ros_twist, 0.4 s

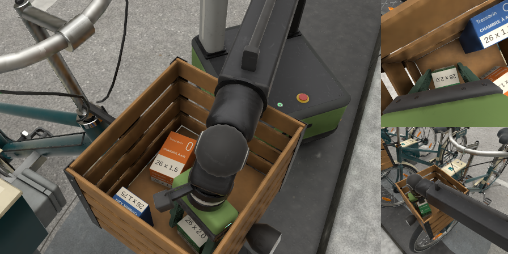R 748 -613 741, 5 -19 -98, -94 -34 2, 76. Camera 1010 -717 1469, -55 21 -81, 34 94 1

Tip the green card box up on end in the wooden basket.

twist: {linear: {x: 0.000, y: 0.000, z: 0.005}, angular: {x: 0.00, y: 0.00, z: 0.00}}
gripper: {position: 0.061}
